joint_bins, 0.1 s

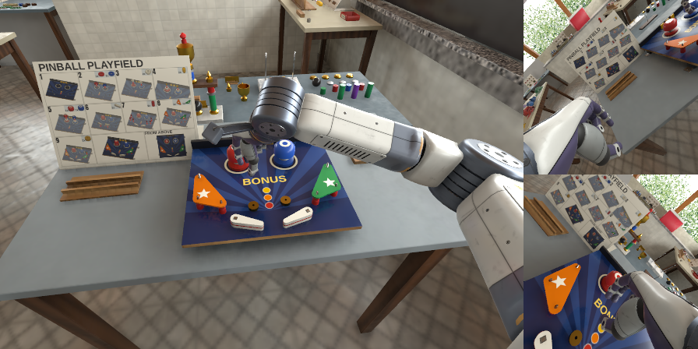R joints 77 28 -71 105 51 -83 54, 572 -32 938, 1 0 -100, 95 31 1, 29, tips 16 26 123, 23 70 125, 6 71 125, -10 40 65, -21 39 59. L joints -34 70 65 127 84 -87 13, 379 443 1007, 0 0 -100, -99 10 0, 18, tips 15 -24 124, 15 -70 125, 6 -44 74, -10 -40 66, -21 -39 59. Torso joints 614. Base. Head -7 44. Camera 132 -10 1330, 72 -9 -69, -12 -99 0

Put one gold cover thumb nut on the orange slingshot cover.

125 132 128 136 130 131 124 82 127 121 130 128 132 129 128 132 129 128 128 130 128 127 130 128 128 128 128 128 128 128 48 128 128 128 128 128 128 128 128 128 128 128 128 128 128 128 128 128 128 128 128 128
